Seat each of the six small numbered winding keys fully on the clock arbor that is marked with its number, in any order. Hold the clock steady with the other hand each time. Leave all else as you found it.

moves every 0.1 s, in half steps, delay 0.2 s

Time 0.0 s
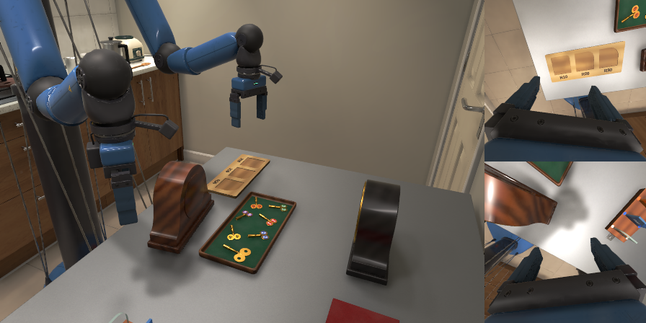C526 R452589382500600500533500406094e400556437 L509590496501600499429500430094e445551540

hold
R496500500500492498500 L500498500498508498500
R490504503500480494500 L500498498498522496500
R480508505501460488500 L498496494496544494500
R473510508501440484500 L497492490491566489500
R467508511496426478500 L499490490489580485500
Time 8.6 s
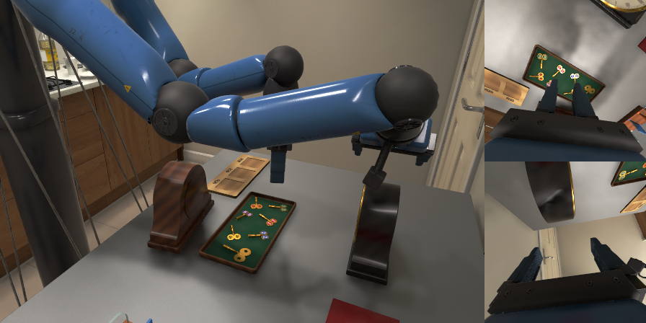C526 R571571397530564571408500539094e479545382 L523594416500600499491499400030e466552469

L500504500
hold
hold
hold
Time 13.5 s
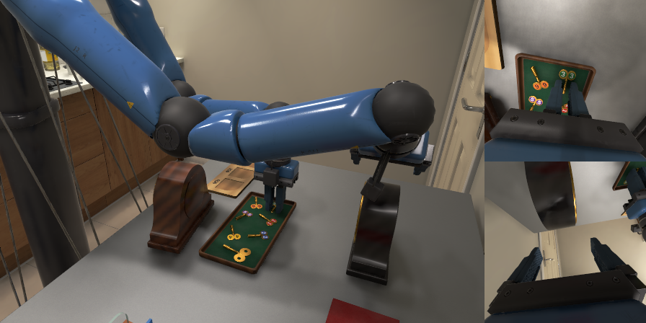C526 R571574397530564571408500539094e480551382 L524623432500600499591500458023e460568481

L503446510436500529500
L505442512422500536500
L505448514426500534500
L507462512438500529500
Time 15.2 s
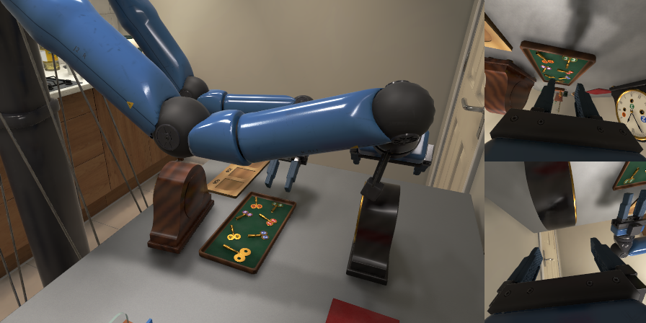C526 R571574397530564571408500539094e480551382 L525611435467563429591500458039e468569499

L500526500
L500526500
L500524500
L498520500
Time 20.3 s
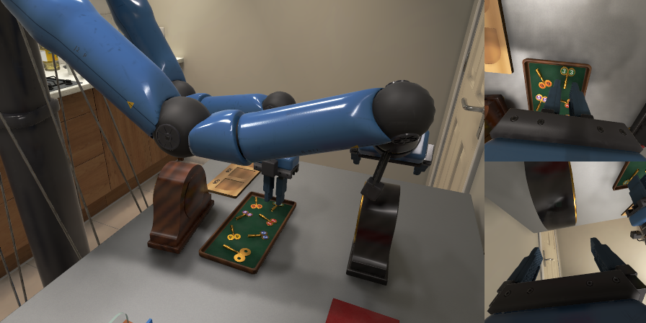C526 R571574397530564571408500539094e480551382 L524618433500600500587500450020e460568481

hold
L500508500498500500496
L500514502
L498520502
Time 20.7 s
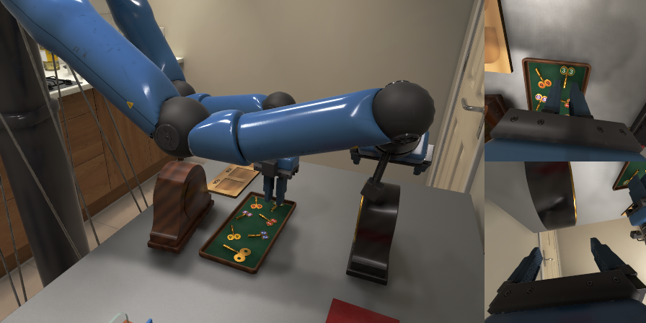C526 R571574397530564571408500539094e480551382 L524619433500600500587500450020e461568481

L498522500
L500520500
L500514500500500500484
hold
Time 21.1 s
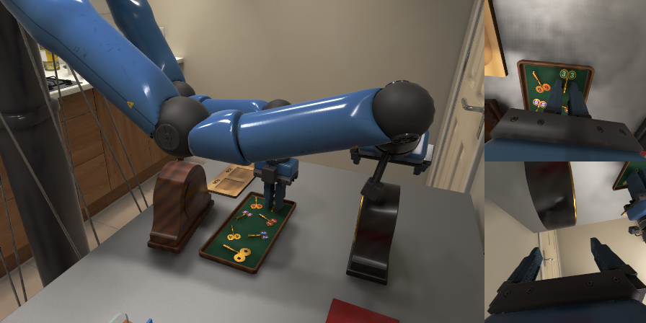C526 R571574397530564571408500539094e480551382 L524623433500600500587500450016e460568482

hold
hold
hold
L500494498500498500500
L500488498500494500500
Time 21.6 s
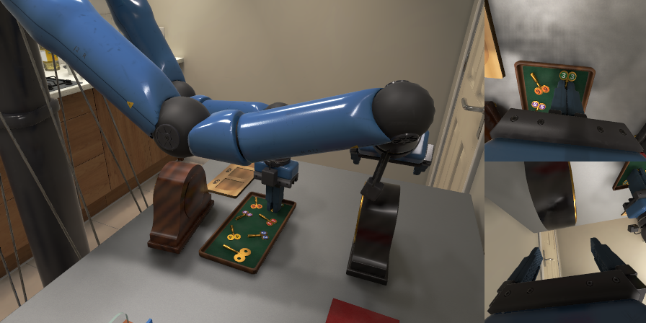C526 R571574397530564571408500539094e480551382 L524625433500600500587500450006e460568482

L500490494500488500500
L499498492500486500500
L500506496500490500500
L500510500500496500510
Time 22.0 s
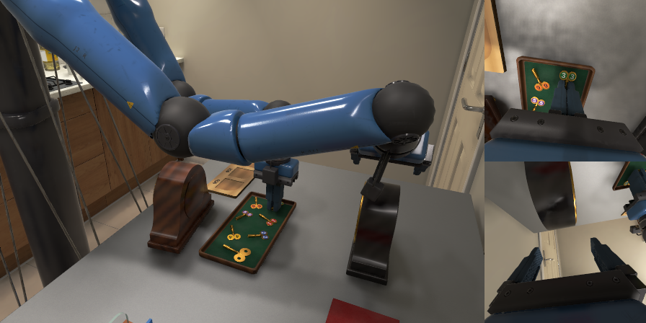C526 R571574397530564571408500539094e480551382 L524623432500600500590500456006e460568481

hold
L500502500
hold
hold
hold
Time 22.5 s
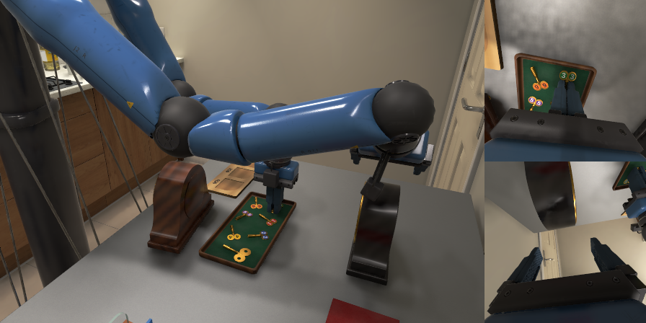C526 R571574397530564571408500539094e480551382 L524625432500600500591500458006e461568481

hold
hold
L498498500
L500492500498500500500
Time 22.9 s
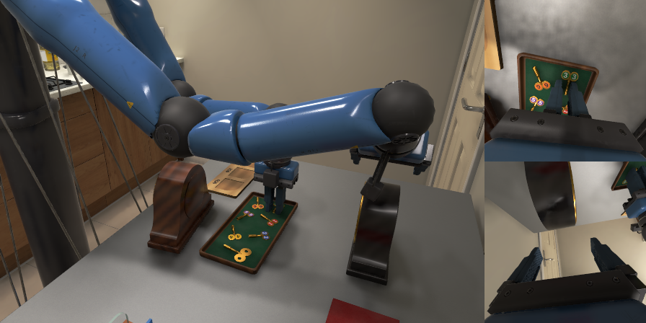C526 R571574397530564571408500539094e480551382 L524625432500600500591500458016e461568481

L500482500492500503523
L500466504477500512500
L502452506457500519500
L505444510436500529500
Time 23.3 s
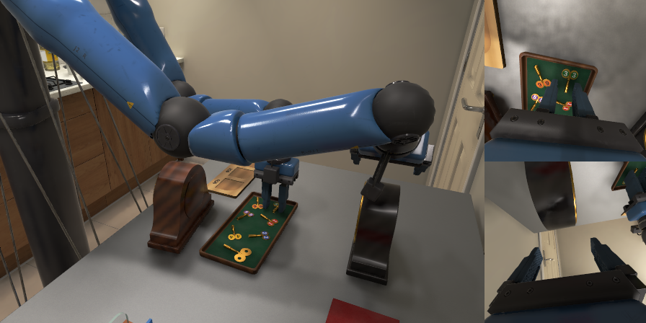C526 R571574397530564571408499539094e480551382 L524622432498600495591500458037e460568482

L505442512422500536500
L505448514424500534500
L505462512438500529500
L504486506459500519500
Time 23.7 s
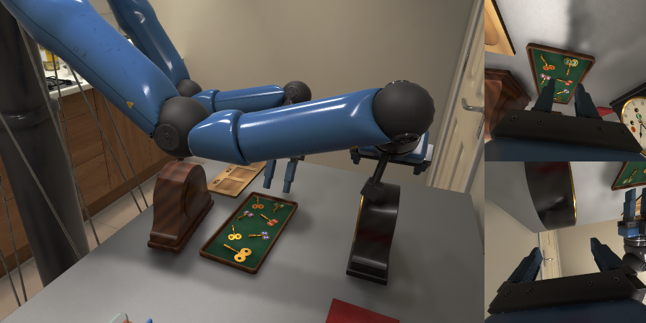C526 R571574397530564571408500539094e480551382 L525610434477583449591500458039e464570493

L502506502479500510500
L498512500
L500510500
hold
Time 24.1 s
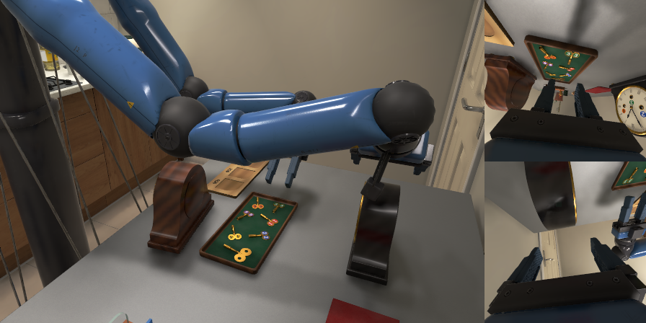C526 R571574397530564571408500539094e480551382 L525608435468563429591500458039e467569499

hold
hold
hold
L498508500
L500516500500502500500
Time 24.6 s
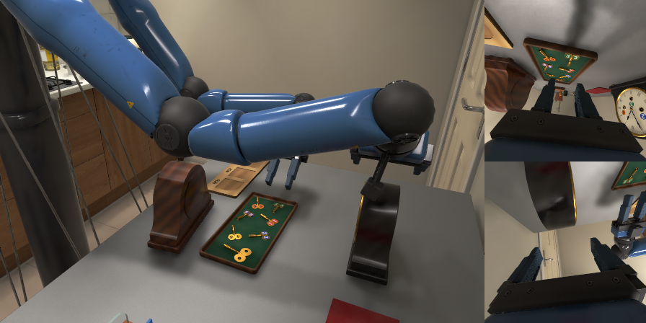C526 R571574397530564571408500539094e480551382 L525609435468563429591500458039e468569499

L502524500
L502530500500502500500
L500530500
L500528500
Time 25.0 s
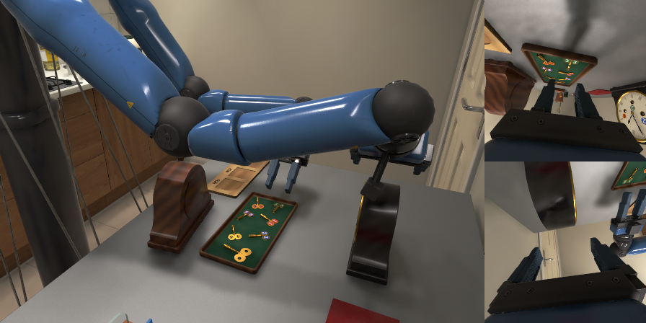C526 R571574397530564571408500539094e480551382 L526612435467563430590500457039e468568498

L500526500
L500524500
L500520500
L500514500500500500497
